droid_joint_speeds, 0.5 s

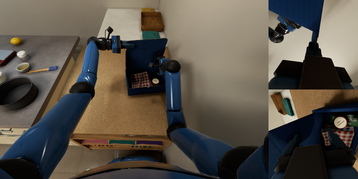R joints 0 22 103 4 -77 86, 699 -203 182, 75 6 -66, -66 -5 -75, 92. L joints -2 56 46 80 -84 91, 744 -22 322, 11 -98 -14, 97 8 21, 6. Torso joints 636. Base. Head -3 54. Camera 102 -3 752, 58 -3 -81, -5 -100 0

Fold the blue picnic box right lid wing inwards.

[0.17, 0.00, 0.06, 0.04, -0.19, -0.07, 0.02, 0.00, 0.00, 0.00, 0.00, 0.00, 0.00, 1.00, 0.000, 0.000, 0.000, 0.000, 0.00, 0.00]
